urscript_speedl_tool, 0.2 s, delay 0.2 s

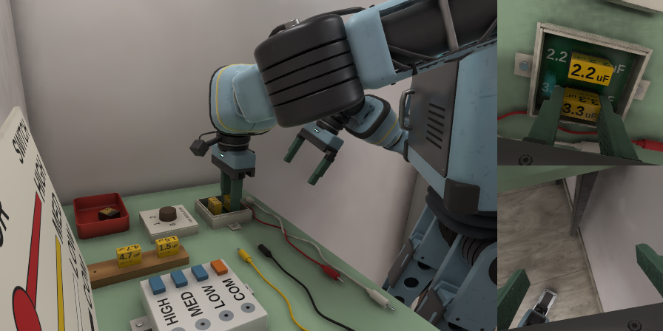R 150 266 825, -46 89 -3, -42 -19 88, 110. L -25 293 652, -1 100 1, -49 -2 87, 33. Base. Camera 323, 2 31 95, 100 -5 0

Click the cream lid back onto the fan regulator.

speedl(in_tool([0.000, 0.000, 0.000, 0.00, 0.00, 0.00]), a=5) # right
rq_move(0) # right
speedl(in_tool([0.001, 0.001, -0.011, 0.00, 0.00, 0.00]), a=5) # left
rq_move(149) # left
set_base([0.000, 0.000, 0.00])
